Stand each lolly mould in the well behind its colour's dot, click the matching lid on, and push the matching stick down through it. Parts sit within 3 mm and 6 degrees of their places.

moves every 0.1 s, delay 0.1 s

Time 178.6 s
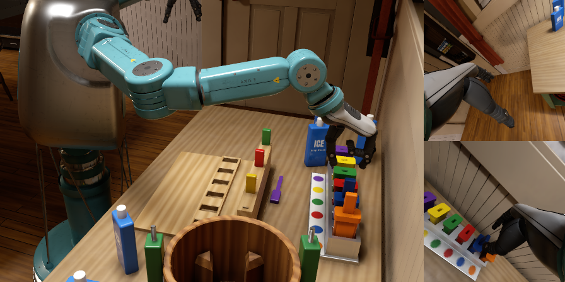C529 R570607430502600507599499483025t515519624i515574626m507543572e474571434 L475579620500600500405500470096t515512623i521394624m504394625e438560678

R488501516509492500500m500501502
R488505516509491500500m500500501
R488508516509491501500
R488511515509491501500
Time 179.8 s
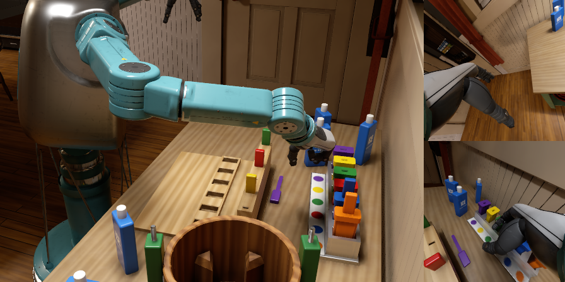C529 R554622452487589543597504522025t515520624i515575626m506543574e466570430 L474579620500600500405500470096t515512623i521394624m504394625e438560678

R489526516508491503500
R490529515508492504500
R491530513506493503500
R495525508504496502500
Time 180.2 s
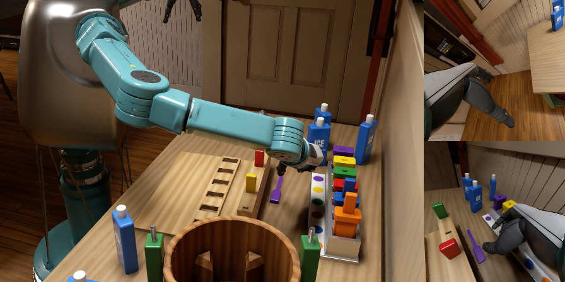C529 R548634459477583550594505535025t515520624i515575626m506543574e469575432 L475579619500600500405500470096t515512623i521394624m504394625e438560678

R498517503
R499510500
R500506500
hold
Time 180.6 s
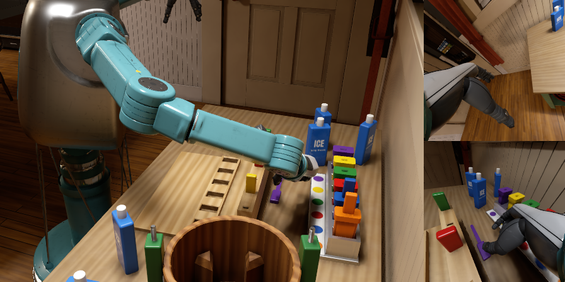C529 R547640461475582552593505537025t515519624i515575626m506543574e471579433 L475579619500600500405500470096t515512623i521394624m504394625e438560678

hold
hold
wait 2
R496506503
R492512506500499500500
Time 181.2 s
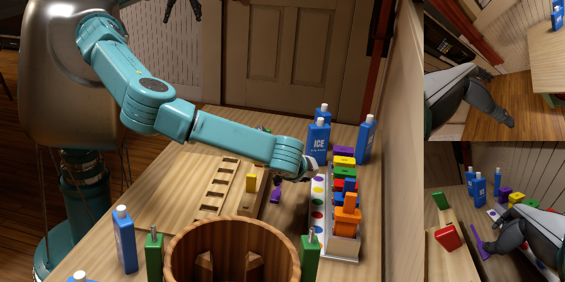C529 R548640461475582552593505537025t515520624i515575626m506543574e471579434 L475579619500600500405500470096t515512623i521394624m504394625e438560678

R492515505
R494516502
R496515502
R498513501
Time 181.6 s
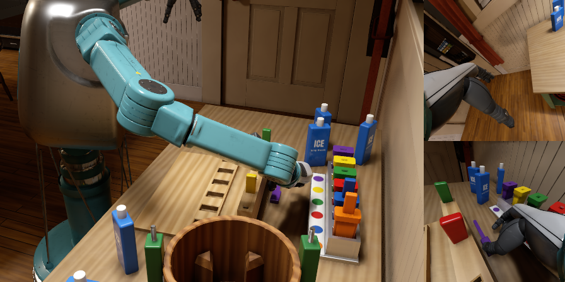C529 R545646462474582552592505538025t515520624i515575626m506543574e470580433 L475579619500600500405500470096t515512623i521394624m504394625e438560678

R499510500
R500506500e503499502
R500504500t500499500e502498501
R501503500
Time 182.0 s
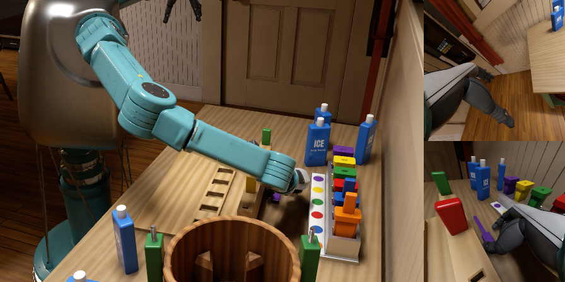C529 R544650462475582552593505538024t516520624i515575626m506543574e471582434 L474579619500600500405500470096t515512623i521394624m504394625e438560678

R503503500
R505502499
R507501498t497499500
R508501498
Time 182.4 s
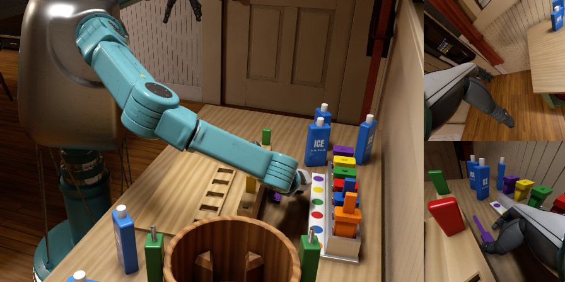C529 R545651462474582552592505538025t517519624i515575626m506543574e472582435 L474579620500600500405500470096t515512623i521394624m504394625e439560678

Rt496500500
hold
Rt496501500
Rt496501500
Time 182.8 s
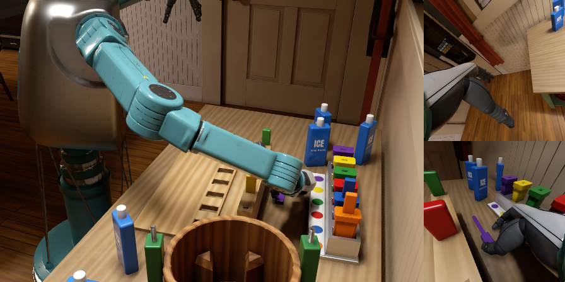C529 R547650462474582552592505538026t516518624i515575626m506543574e474584436 L474579620500600500405500470096t515512623i521394624m504394625e439560678

hold
R500500499500500499500
R499498499500500498500t496502500
R497499500501500497500
R495500501501500497500t497501500
R497503501501500498500
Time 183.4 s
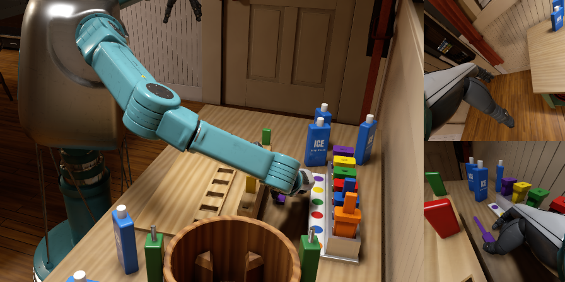C529 R546650462477582552593502538024t513520624i515575626m506543574e472583435 L474579620500600500405500470096t515512623i521394624m504394625e439560678

R499506500501500498500t501500500
R500505500t503499500
R501502499
R504502499503503501500t502499500
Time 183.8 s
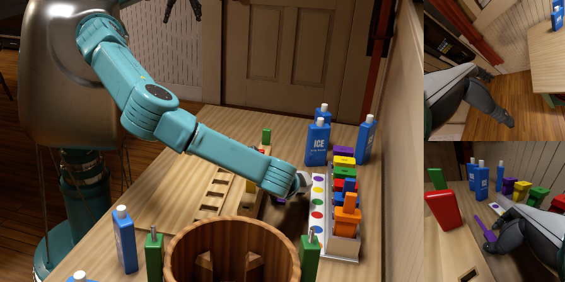C529 R546652462478582553593500538024t514520624i515575626m506543574e472583434 L474579619500600500405500470096t515512623i521394624m504394625e439560678

R507501498506505502500
R508501497507506502500
R508501496507506502500e504514507
R507502496506506502500e503514507
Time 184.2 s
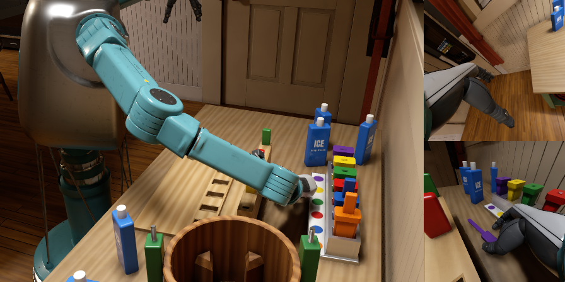C529 R549652461480577561595500531025t516519624i515575626m506543574e473586436 L475579619500600500405500470096t515512623i521394624m504394625e439560678

R506502496506505502500e503511507
R505501498504504501500t499500500e503508504
R504501499503503501500
R502501499
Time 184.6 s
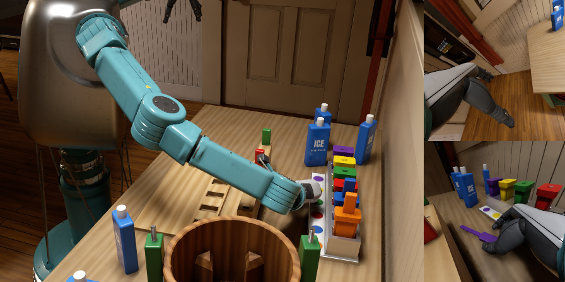C529 R552652460483572568597500524025t516519624i515574626m506543574e475591439 L475579620500600500405500470096t515512623i521394624m504394625e438560678

Rt499501500
hold
hold
R500501498500502500500t499505500i500494500
R500501496500504500500
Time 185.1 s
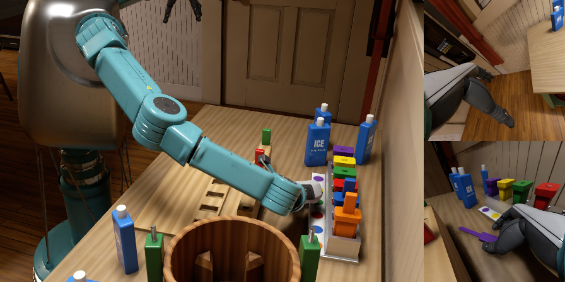C529 R552652460483571569597500523025t516519625i515574626m506543574e475592440 L474579620500600500405500470096t515512623i521394624m504394625e438560678

R500501496500504500500t499505500i500494500
Rt499505500i500493500
Rt499505500i500494500
Rt499505500i500493500
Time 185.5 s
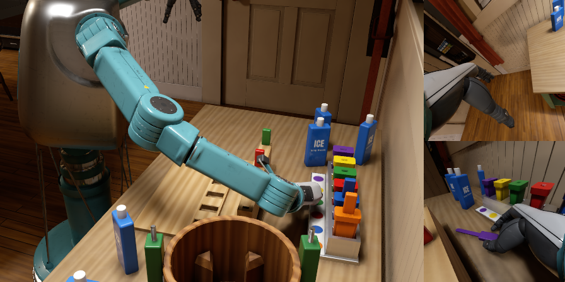C529 R552652459486571569598500519016t516525625i516567626m506543574e474591438 L474579620500600500405500470096t515512623i521394624m504394625e438560678

Rt499505500i500493500
Rt499506500i500493500
Rt499501499i500495499
Rt500506498i501492497
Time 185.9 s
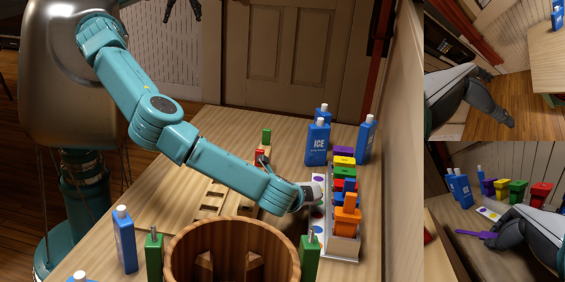C529 R552652459487571570598500519010t516528625i515562627m506543574e474591438 L474579620500600500405500470096t515512623i521394624m504394625e438560678

R500500500t500511497i502488496m500500497
R500498500t500515496i502486495e497502499
R500494500t500513496i501489496m500500497e496501498
R500491500t501508498i501493498m500500497
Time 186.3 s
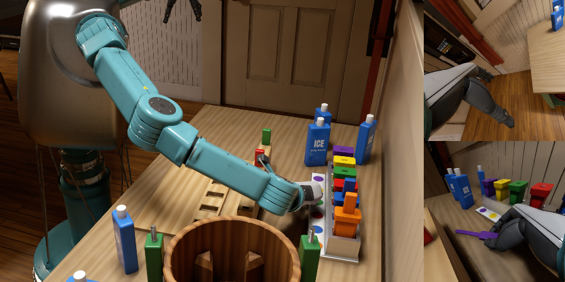C529 R552651459486571569598500519008t515528625i516560626m506544572e473591438 L475579619500600500405500470096t515512623i521394624m504394625e438560678

R500488500t501507498i501494498m500500497
R500489500m500500497
R500491500m500500497
R500493500m500500497e497500498
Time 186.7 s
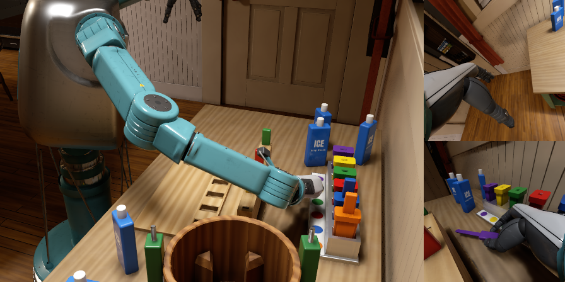C529 R552647459486571569598500519009t516528624i515561626m506544568e472589436 L475579619500600500405500470096t515512623i521394624m504394625e438560678

hold
hold
hold
R503488502497501499500
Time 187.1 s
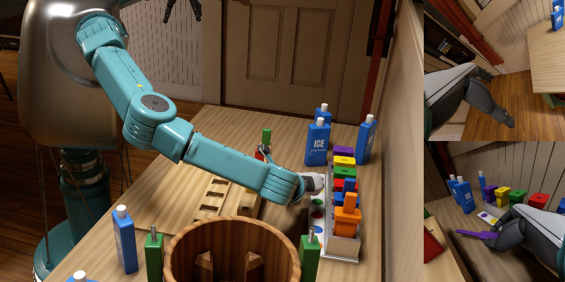C529 R552646459486571569598500519009t516528624i515561626m506544566e471589436 L475579619500600500405500470096t515512623i521394624m504394625e438560678

R506476504492502498500
R507465506489503498500
R509461508487503498500
R510460509486503497500i501492498
